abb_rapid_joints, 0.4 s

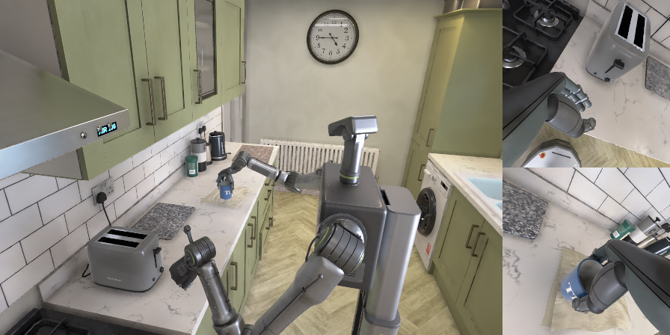R joints 27 54 85 37 -79 27, 692 -638 1007, 2 -1 -100, 91 -42 2, 70, tips 18 9 148, 25 97 149, 5 96 149, -14 90 145, -33 92 130. L joints 29 13 126 37 -115 89, 584 136 1056, 0 -79 -61, -74 -41 53, 25, tips 18 -35 148, 25 -77 149, 5 -77 149, -15 -77 144, -33 -80 130. Torso joints 795. Camera 172 999 1828, 20 -91 -37, -97 -22 2
T_ROB_R: MoveAbsJ [27.0,54.4,84.9,36.8,-78.5,26.7], vmax, fine, tool0;
T_ROB_R: g_MoveTo 69.8;
T_ROB_R: Set_thumb [17.5,9.1,148.0];
T_ROB_R: Set_index [24.7,97.0,149.3];
T_ROB_R: Set_middle [4.8,96.3,149.5];
T_ROB_R: Set_ring [-14.5,90.1,144.5];
T_ROB_R: Set_little [-33.1,92.1,129.9];
T_ROB_L: MoveAbsJ [29.1,13.2,126.2,37.4,-115.4,88.7], vmax, fine, tool0;
T_ROB_L: g_MoveTo 24.7;
T_ROB_L: Set_thumb [18.2,-34.6,148.0];
T_ROB_L: Set_index [25.0,-76.8,149.0];
T_ROB_L: Set_middle [5.1,-77.2,149.0];
T_ROB_L: Set_ring [-15.2,-77.2,144.4];
T_ROB_L: Set_little [-32.7,-79.6,129.9];
Set_torso [795.4];

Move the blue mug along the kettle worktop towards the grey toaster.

T_ROB_R: MoveAbsJ [27.4,46.0,98.2,31.5,-88.9,28.8], vmax, fine, tool0;
T_ROB_R: g_MoveTo 54.7;
T_ROB_R: Set_thumb [19.1,37.2,145.0];
T_ROB_R: Set_index [24.0,79.3,147.3];
T_ROB_R: Set_middle [4.9,86.7,147.9];
T_ROB_R: Set_ring [-14.5,89.9,144.5];
T_ROB_R: Set_little [-33.0,91.9,130.0];
T_ROB_L: MoveAbsJ [29.0,13.2,126.2,37.4,-115.4,88.7], vmax, fine, tool0;
T_ROB_L: Set_thumb [17.9,-34.1,147.7];
T_ROB_L: Set_index [25.0,-76.7,148.9];
T_ROB_L: Set_middle [5.2,-77.3,149.1];
T_ROB_L: Set_little [-32.8,-79.5,130.0];
